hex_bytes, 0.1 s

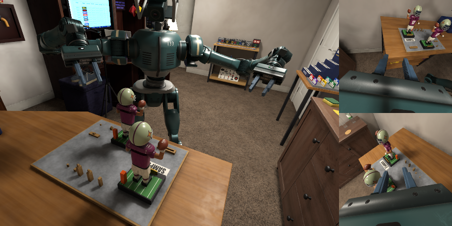R -236 215 528, 45 65 -61, -81 0 -59, 38. L 363 244 620, -58 54 -61, -72 1 69, 40. Base. Camera 1306, 4 51 86, 100 -7 0

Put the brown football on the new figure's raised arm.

7B48B27AA8A283D786A7B800800800800800800A34800800800
